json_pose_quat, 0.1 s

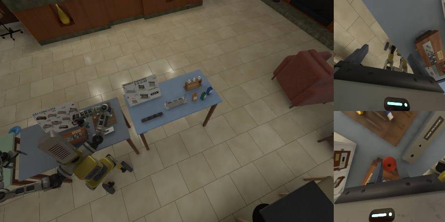R 348 -241 133, -1 -1 -100, -96 -27 1, 36. L 400 300 335, 0 0 -100, 20 -98 0, 110. Base. Camera -739 -262 1642, 30 -38 -87, -79 -61 -1
{"right": {"position": [0.348, -0.241, 0.133], "rotation": [0.006, 0.796, -0.606, 0.001], "gripper": 0.036}, "left": {"position": [0.400, 0.300, 0.335], "rotation": [0.002, -0.995, -0.101, -0.002], "gripper": 0.110}, "base": [0.000, 0.000, 0.000]}

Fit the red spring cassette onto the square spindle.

{"right": {"position": [0.368, -0.187, 0.144], "rotation": [0.000, 0.780, -0.626, 0.000], "gripper": 0.000}}
